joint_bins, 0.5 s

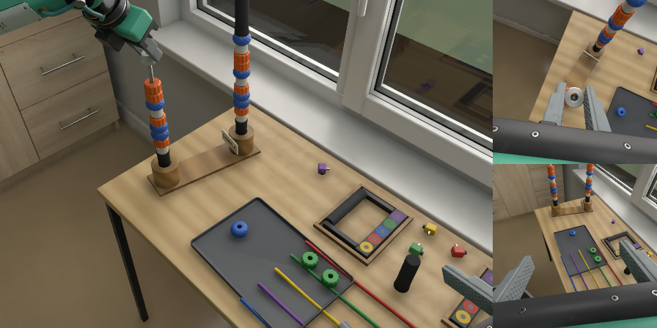R joints 30 58 5 137 -78 72 -13, 434 -220 394, 43 79 -44, 90 -40 16, 110. L joints 88 64 -67 111 -108 90 51, 621 369 343, 52 5 -85, 12 -99 1, 23. Torso joints 460. Base. Camera 160 -249 817, 54 45 -71, 65 -76 1

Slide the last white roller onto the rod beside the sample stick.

128 128 128 128 128 128 128 255 114 133 123 136 116 115 134 84 128 128 128 128
